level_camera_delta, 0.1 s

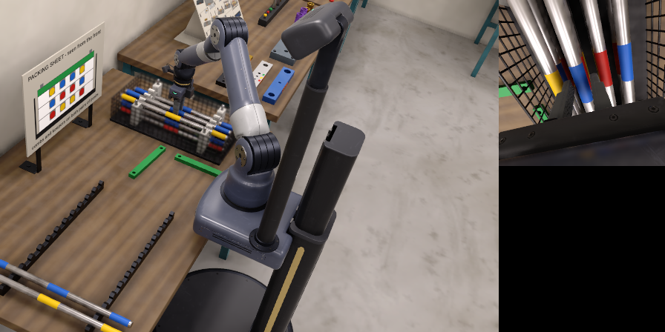R -13 1236 1722, 0 100 0, 35 0 94, 27. Base. Camera 2137, 14 64 76, 98 -21 0

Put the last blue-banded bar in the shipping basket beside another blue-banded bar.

R497475490500500500500 B500500500
